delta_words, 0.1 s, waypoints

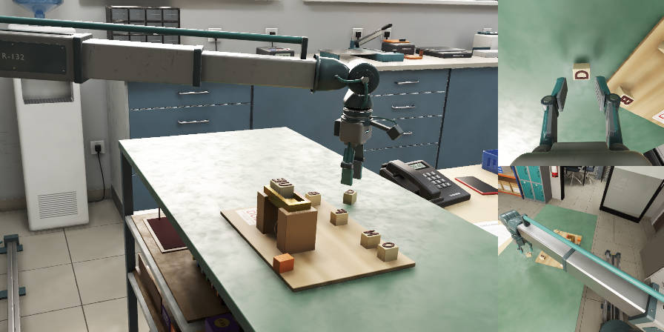R 249 403 1169, 0 100 0, -55 0 -83, 42. Base. Camera 469, 1 31 95, 100 -3 0

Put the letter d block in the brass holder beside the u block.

R left 1 down 6 tipaway 0 B500500500
